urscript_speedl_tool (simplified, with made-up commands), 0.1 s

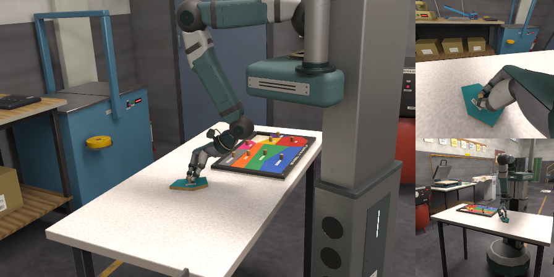R -83 540 1223, -49 80 -35, -49 9 87, 3, tips 15 32 125, 16 57 127, 6 43 74. Base. Camera 1369, -2 32 95, 100 5 0

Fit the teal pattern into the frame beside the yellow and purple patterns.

speedl(in_tool([0.000, 0.000, 0.000, 0.00, 0.00, 0.00]), a=5)
rq_move(255)
set_thumb([0.005, 0.022, -0.005])
set_index([0.004, -0.016, -0.003])
set_middle([0.000, 0.000, -0.010])
set_base([0.000, 0.000, 0.00])
